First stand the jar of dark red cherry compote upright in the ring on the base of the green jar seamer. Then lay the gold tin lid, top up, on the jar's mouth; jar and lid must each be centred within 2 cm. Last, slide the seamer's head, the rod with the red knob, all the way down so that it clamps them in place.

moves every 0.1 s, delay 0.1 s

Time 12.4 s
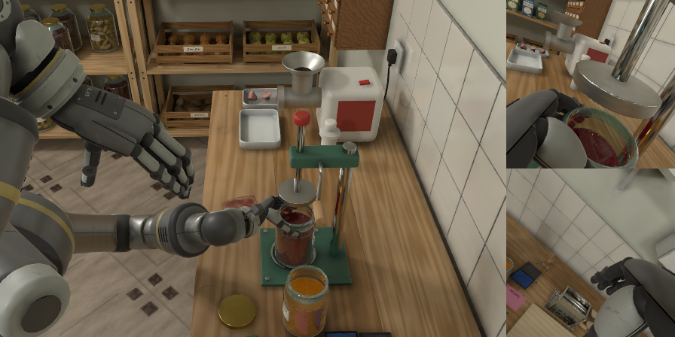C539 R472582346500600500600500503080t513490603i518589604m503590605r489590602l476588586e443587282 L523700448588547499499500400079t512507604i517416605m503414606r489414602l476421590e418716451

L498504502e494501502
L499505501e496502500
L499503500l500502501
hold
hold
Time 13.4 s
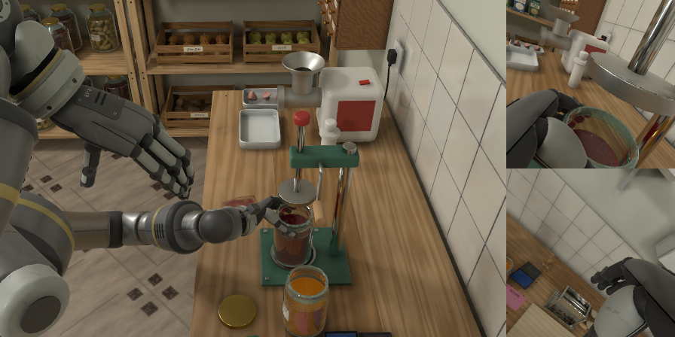C539 R472582345500600500600500503080t513490603i518589604m503590605r489590602l476588586e443587282 L522703450588547497496500400080t512507604i517415605m503414605r489414602l476420590e415715453

Lt500499500i500499500m500499500r500499500l499499500
Lm500499500r500499500l499498499
Lt500501500i499498500m500497500r500497500l499497498
Lt500505498i500495498m500494497r500494498l500493497
Lt500508496i500492496m500492496r501493497l501493496
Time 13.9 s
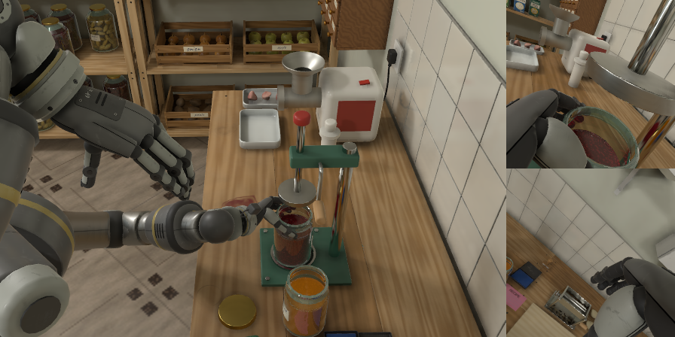C539 R472582345500600500600500503080t513490603i518589604m503590605r489590602l476588586e443587282 L522703450588547497496500400081t512510603i517412604m503412605r489412602l475419589e415715453

Lt501506497i500493496m500494497l501492495
Lt500502498i500497498m500498499l501493496
Lt501499500
Lt501499501i501502501
L500500500
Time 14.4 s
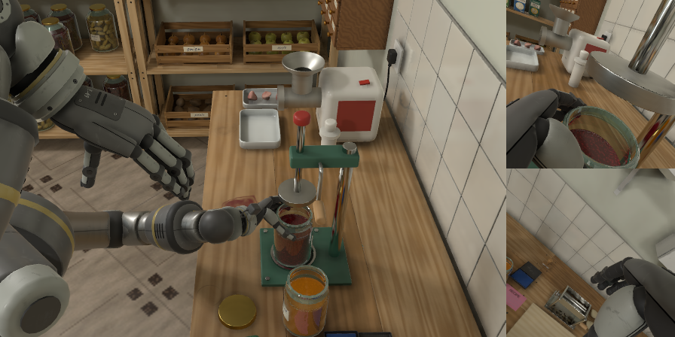C539 R472582345500600500600500503080t513490603i518589604m503590605r489590602l476588586e443587282 L522703450588547496496500400081t513516600i517405601m503405602r490405599l476408583e415715453

hold
Lt499499500
L498500500t499501499i500498499m501499499r500498499l500499499
L490499501t499505497i500495497m501495497r500495497l500495496
L480498503501500501500t500502499i500501501m500501501r500502501l500501501
